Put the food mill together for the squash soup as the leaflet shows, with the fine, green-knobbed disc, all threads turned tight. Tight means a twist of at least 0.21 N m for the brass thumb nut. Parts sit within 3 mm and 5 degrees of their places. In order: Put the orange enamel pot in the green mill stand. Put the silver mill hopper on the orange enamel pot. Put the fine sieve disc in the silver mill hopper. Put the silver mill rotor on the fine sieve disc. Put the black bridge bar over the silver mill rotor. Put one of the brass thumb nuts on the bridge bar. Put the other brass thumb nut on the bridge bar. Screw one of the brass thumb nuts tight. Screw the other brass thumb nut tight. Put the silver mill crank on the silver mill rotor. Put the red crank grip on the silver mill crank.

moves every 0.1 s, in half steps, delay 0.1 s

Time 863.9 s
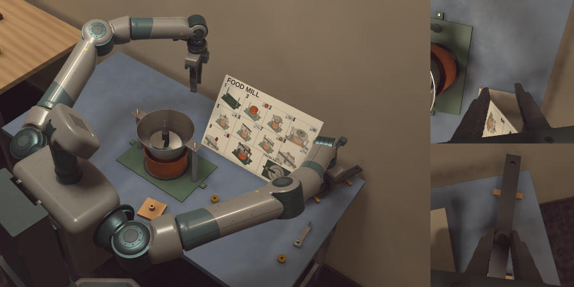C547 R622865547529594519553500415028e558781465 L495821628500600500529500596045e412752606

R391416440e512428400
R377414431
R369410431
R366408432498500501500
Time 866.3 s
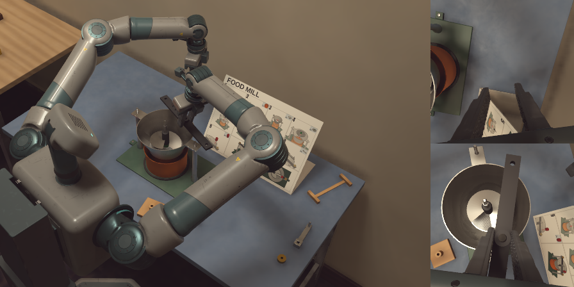C547 R483811570480594527580500560028e542745477 L495821628500600500529500596045e412752606

R407514537501450502500e461536583
R441520523502470500500
R471516509502484500500
R487510501
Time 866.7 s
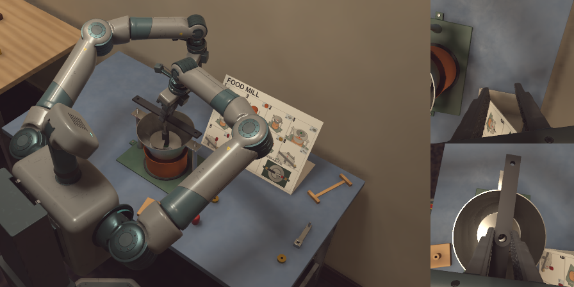C547 R469813576473594520561500579028e535750492 L495821629500600500529500596045e412752606

R497502497
hold
hold
hold
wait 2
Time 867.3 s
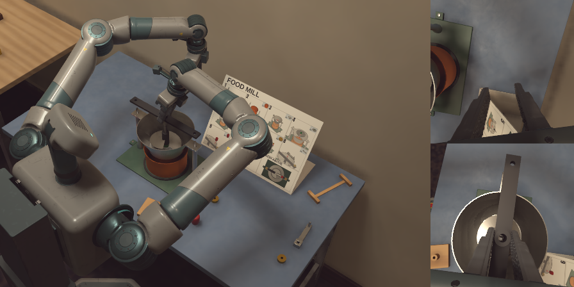C547 R468814577473594520560500580028e535751493 L495821628500600500529500596045e412752606

R503498497
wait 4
R499498496
R499500494
R500504492
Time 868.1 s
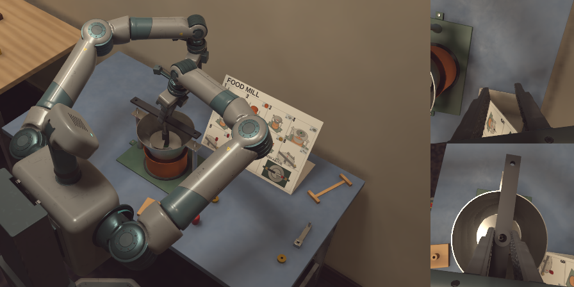C547 R468814576473594520560500580028e535751493 L495821628500600500529500596045e412752606

R502508492
R501512494
R501512496
R499512496
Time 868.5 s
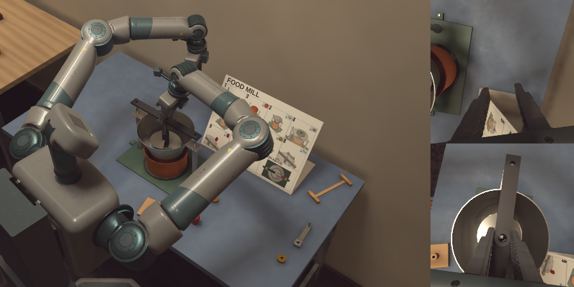C547 R468816576473594520560500580028e535752492 L495821628500600500529500596045e412752606

R499512496
R499514496
R499514498
R499512498
